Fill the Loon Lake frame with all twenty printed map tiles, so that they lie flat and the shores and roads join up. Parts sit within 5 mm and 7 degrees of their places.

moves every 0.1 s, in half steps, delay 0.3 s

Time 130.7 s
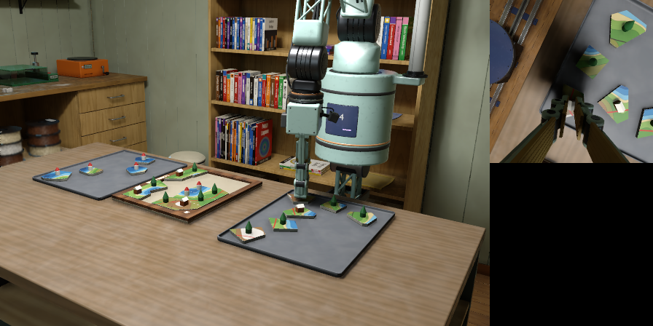C517 R542617564500600500476500403013e555420595

R443452519500564500500
R435464520500572500500
R433484519503576499500
R432494521503576499500
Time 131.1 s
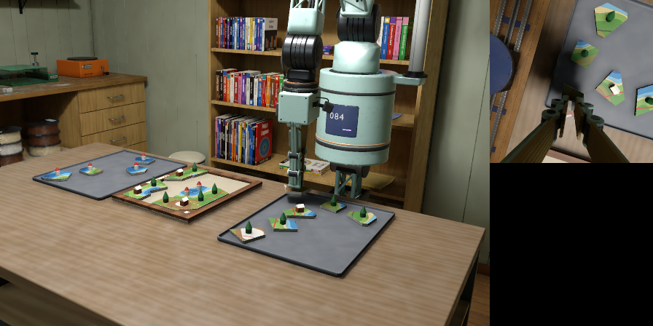C517 R536609565500600500457500410013e553413601

R432500521502576501500
R434502522501576503500
R434500522501578503500
R434502522501576503500
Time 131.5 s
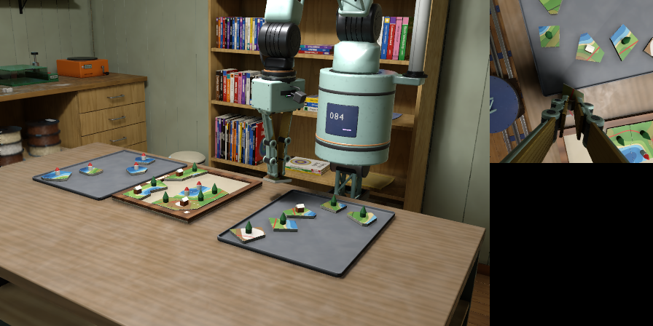C517 R523604570501600500416501446013e544410609

R434508522502576501500
R435518520501576503500
R439528518501568503500
R450534516501556503500
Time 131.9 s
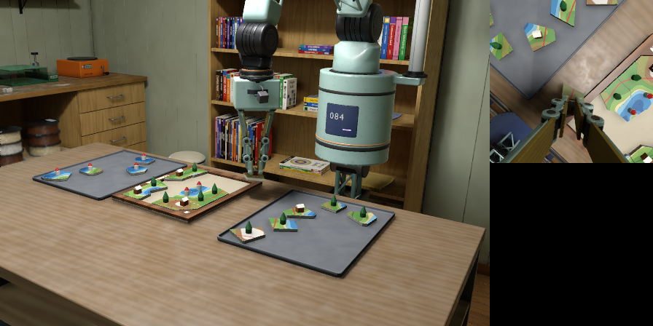C517 R508604574501600500400501500013e534411613

R466532510501538503500
R482524505501520503500
R496512502501508503500
R500504500
